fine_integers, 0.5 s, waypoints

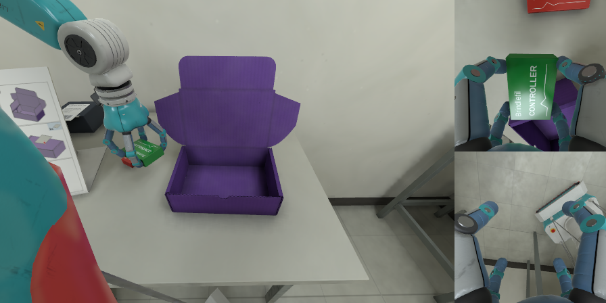R 106 -470 75, 0 0 -100, -13 99 0, 102, tips 0 -58 123, 57 0 123, 0 58 123, -57 0 123. L 231 415 108, -1 0 -100, 57 82 -1, 78, tips 0 48 124, 42 0 123, 0 -43 123, -45 0 123. Base. Head 42 42. Camera 137 56 381, 55 50 -67, 67 -74 0
10567,-47025,7541,1988,-31330,-25,10171,0,-5760,12309,5748,0,12346,0,5752,12313,-5733,0,12307,23071,41489,10815,-9264,-29889,42,7756,0,4752,12352,4213,0,12259,0,-4344,12267,-4491,0,12278,0,0,0,7328,7322

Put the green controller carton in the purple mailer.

10571,-47037,7528,1987,-31330,-29,10172,0,-5712,12302,5804,0,12336,0,5788,12308,-5712,0,12299,28016,31689,11344,-4200,-30690,-663,6279,0,4060,12329,2914,100,12059,-300,-2748,12071,-2689,100,11980,-39,0,0,7328,7322
